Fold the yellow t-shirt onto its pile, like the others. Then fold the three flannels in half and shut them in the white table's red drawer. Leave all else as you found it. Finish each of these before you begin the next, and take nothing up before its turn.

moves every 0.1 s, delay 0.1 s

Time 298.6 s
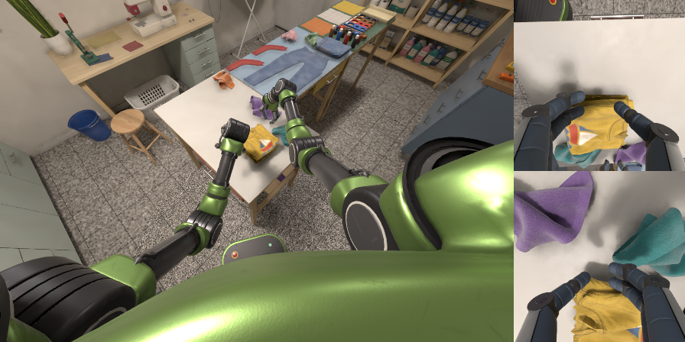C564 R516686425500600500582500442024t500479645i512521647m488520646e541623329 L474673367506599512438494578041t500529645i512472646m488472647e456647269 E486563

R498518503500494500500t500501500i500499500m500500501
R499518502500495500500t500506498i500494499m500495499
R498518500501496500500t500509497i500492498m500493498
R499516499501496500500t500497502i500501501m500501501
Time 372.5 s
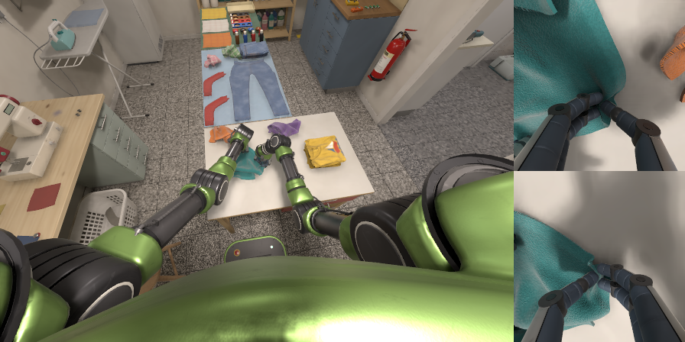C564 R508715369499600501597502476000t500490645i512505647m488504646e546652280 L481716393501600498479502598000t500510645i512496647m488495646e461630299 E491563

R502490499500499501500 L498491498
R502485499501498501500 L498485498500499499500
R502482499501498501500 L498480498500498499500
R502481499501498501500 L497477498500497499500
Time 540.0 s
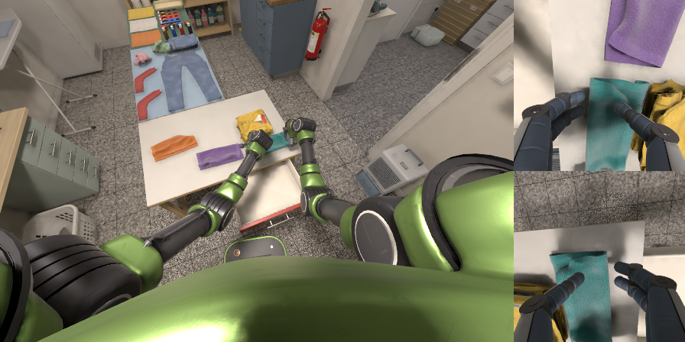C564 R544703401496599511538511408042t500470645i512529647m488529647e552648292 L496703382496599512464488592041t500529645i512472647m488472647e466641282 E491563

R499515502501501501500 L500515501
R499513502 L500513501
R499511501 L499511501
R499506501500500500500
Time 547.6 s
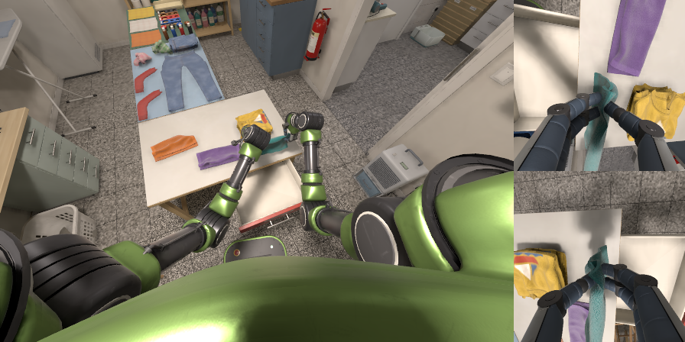C564 R537676386493598516544517412002t500490644i512509646m488510647e551652281 L490676368496599517462483591000t500513645i512495647m488496647e461648270 E491563

R494500471501497500500 L494500470
R494501471501497500500 L494501470501500500500
R494501471501497500500 L494502470501500500500
R495502471501497500500 L494502471
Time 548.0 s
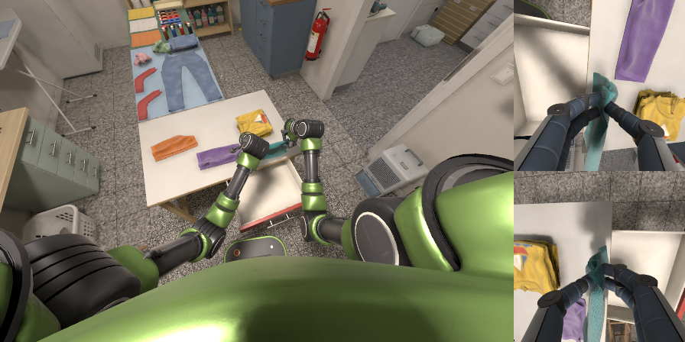C564 R535676377492598517547518414002t500490644i512509646m488510647e551654272 L488676359495598518462481591000t500513645i512495647m488496647e458651263 E491563

R495502472501497500500 L494503471
R495503473501497500500 L495503472501500501500
R495503475501497500500 L495503473
R496503476 L495503475
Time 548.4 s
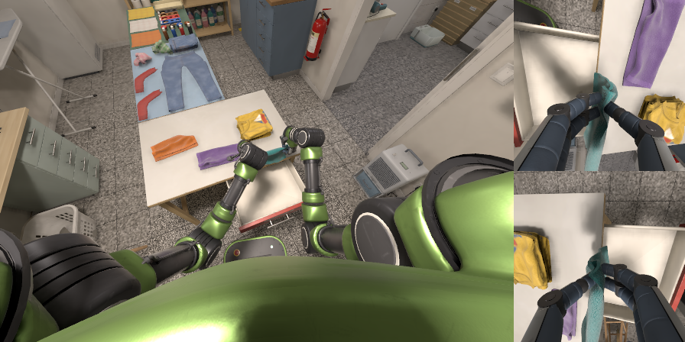C564 R534677369492598517549519415002t500490644i512509646m488510647e552656264 L487677351495598519462480590000t500513645i512495647m488496647e455654255 E491563

R496503478501498500500 L496503477
R497502483 L497503482
R498501489 L498501488
L498501494
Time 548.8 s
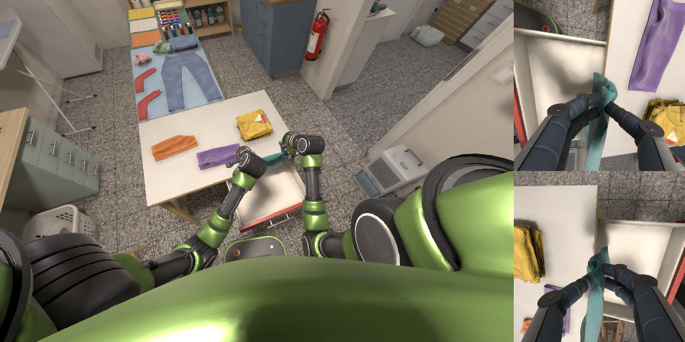C563 R533678363491598518551520416002t500490644i512509646m488510647e552656257 L486678344494598519462480590000t500513645i512495647m488496647e452655249 E491563

hold
hold
hold
hold
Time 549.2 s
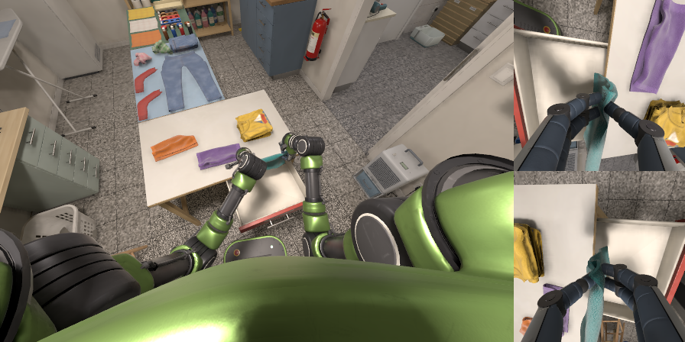C564 R533678362491598518551520416002t500490644i512509646m488510647e552656256 L486679343494598519462480590000t500513645i512495647m488496647e451655248 E491563

hold
hold
hold
hold
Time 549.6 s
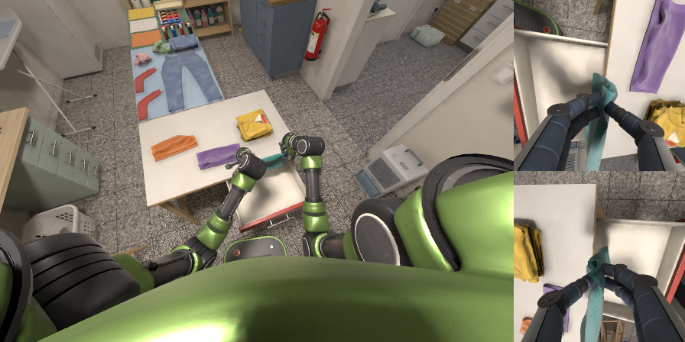C563 R533678362491598518551520416002t500490644i512509646m488510647e552656256 L486679343494598519462480590000t500513645i512495647m488496647e451655248 E491563

hold
hold
hold
hold
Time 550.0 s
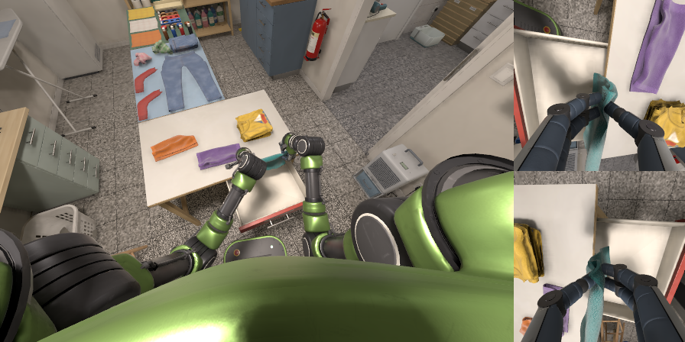C564 R533678362491598518551520416002t500490644i512509646m488510647e552656256 L486679343494598519462480590000t500513645i512495647m488496647e451655248 E491563

hold
hold
hold
R499505500 L499504500
R499510501 L499509501
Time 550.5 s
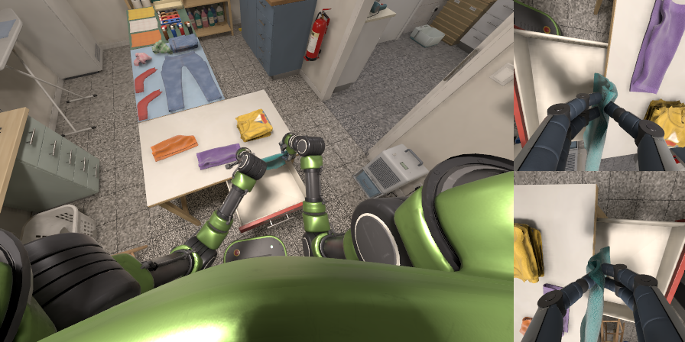C564 R533678362491598518551520416002t500490644i512509646m488510647e552656256 L486679343494598519462480590000t500513645i512495647m488496647e451655248 E491563

R499516502 L498515502
R499519503 L498519502501500500500
R499522503 L498522502
R499524503501501500500 L498524502
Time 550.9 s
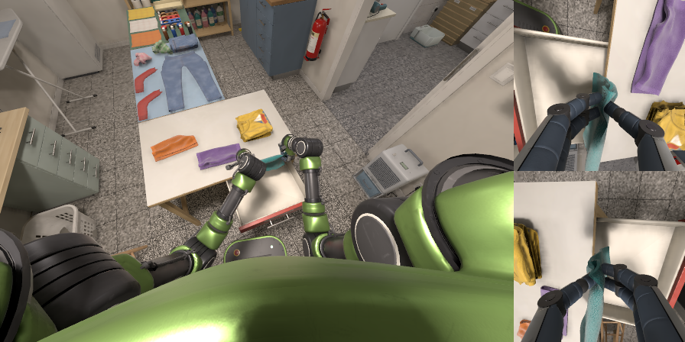C564 R533683363491598518551520416002t500490644i512509646m488510647e552656255 L485683344494598519462480590000t500513645i512495647m488496647e451655248 E491563

R499526502 L498526502
R499528502 L498528501
R499530501500501500500 L498530501
R499532501500501501500 L499532500
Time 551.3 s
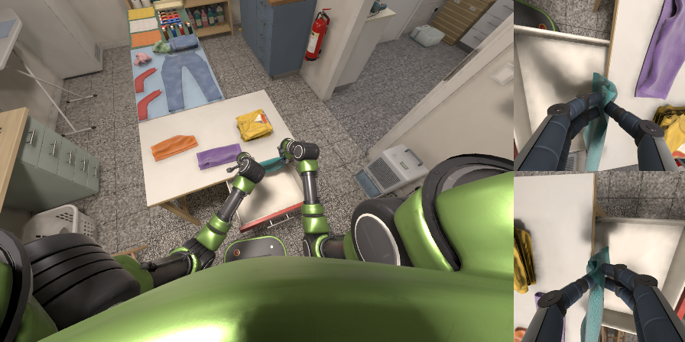C563 R532691364491598519550521416002t500490644i512509646m488510647e552656254 L485691345494598520462479590000t500513645i512496647m488496647e450655246 E491563

R500533500 L499534500
R500534500 L499534500
R501534499501502500500 L499535499
R501534498 L500535498501500500500
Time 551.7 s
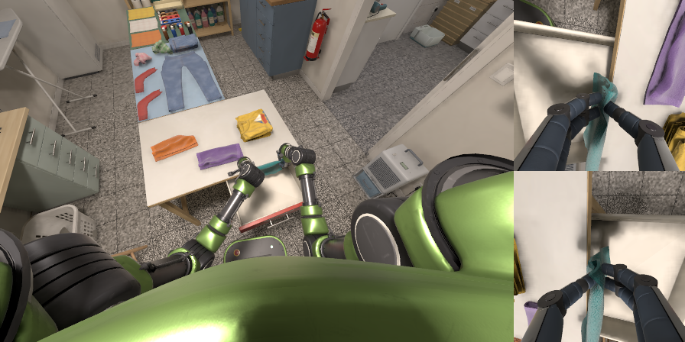C564 R532702364490598518549521416002t500490644i512509646m488510647e552656253 L485701346494598520462480590000t500513645i512496647m488496647e449656246 E491563

R501532497500502500500 L501534496
R501530495 L501531494
R502526492500501500500 L502528491
R504523488 L503524487
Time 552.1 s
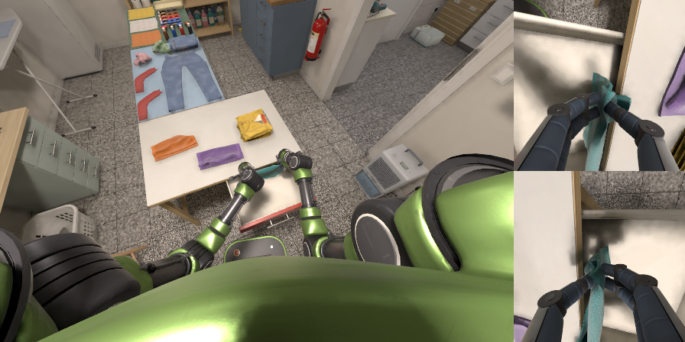C563 R532712364491598518548521415002t500490644i512509646m488510647e552656252 L485712345494598520462479590000t500513645i512496647m488496647e449656245 E491563

R506520483501501500500 L505520483
R507517479 L507517479
R508514477500501500500 L508514477
R508511476 L507512476
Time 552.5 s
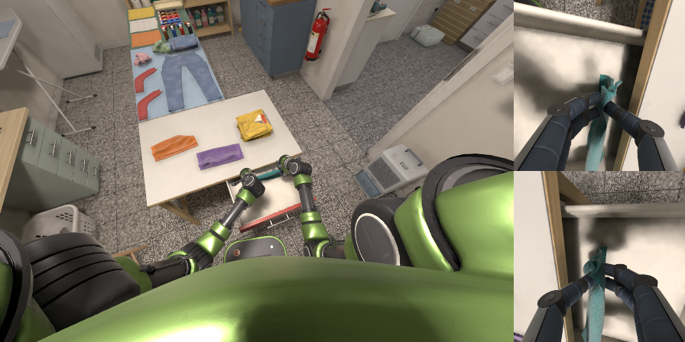C564 R534720359491598519547521414002t500490644i512509646m488510647e552656248 L487719341494598520462479590000t500513645i512496647m488496647e448656243 E491563

R508509477 L507509477
R507507479 L506507479
R505504485 L505504484
hold
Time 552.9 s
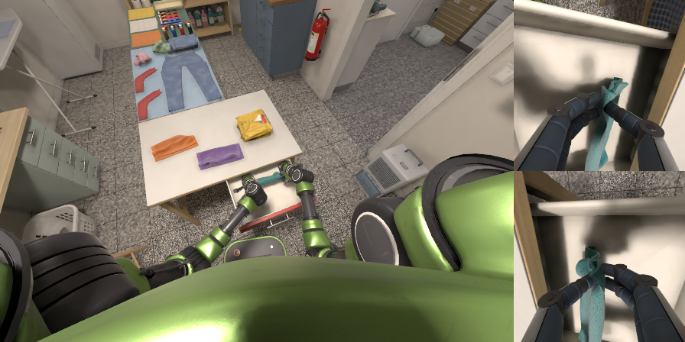C563 R536723353491598519546521414002t500490644i512509646m488510647e552656242 L489723334494598521462479590000t500513645i512496647m488496647e446656240 E491563

hold
hold
hold
hold
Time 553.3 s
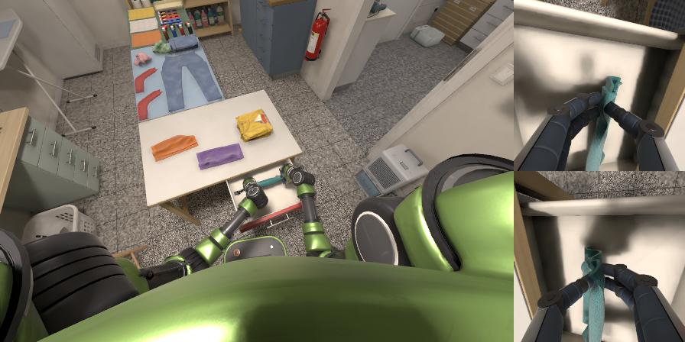C563 R537724351491598519546521414002t500490644i512509646m488510647e552655241 L490723332494598520462479590000t500513645i512496647m488496647e446656239 E491563

hold
hold
hold
hold
